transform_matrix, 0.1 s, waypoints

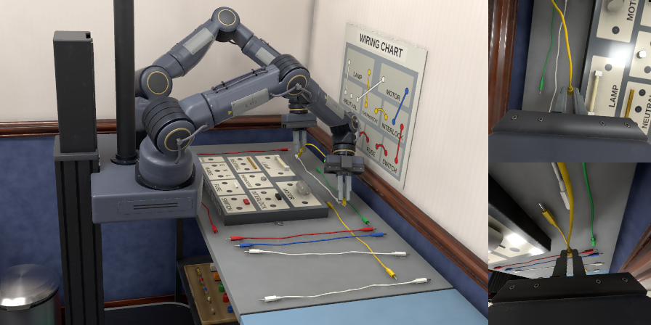R 578 -170 59, -15 -57 -81, 97 -26 0, 10. L 558 150 91, 3 -28 -96, -100 -8 -1, 11. Base. Camera -129 -1534 750, 26 89 -37, 96 -26 6
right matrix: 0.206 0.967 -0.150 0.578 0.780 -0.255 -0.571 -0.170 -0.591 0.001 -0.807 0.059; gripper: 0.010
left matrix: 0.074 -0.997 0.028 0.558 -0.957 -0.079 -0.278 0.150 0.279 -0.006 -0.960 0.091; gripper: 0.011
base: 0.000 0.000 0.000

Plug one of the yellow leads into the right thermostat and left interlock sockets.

right matrix: 0.202 0.973 -0.110 0.571 0.859 -0.230 -0.457 -0.164 -0.470 -0.002 -0.883 0.078; gripper: 0.000
left matrix: 0.109 -0.994 0.033 0.547 -0.940 -0.114 -0.322 0.139 0.323 0.004 -0.946 0.108; gripper: 0.000
base: 0.000 0.001 0.000
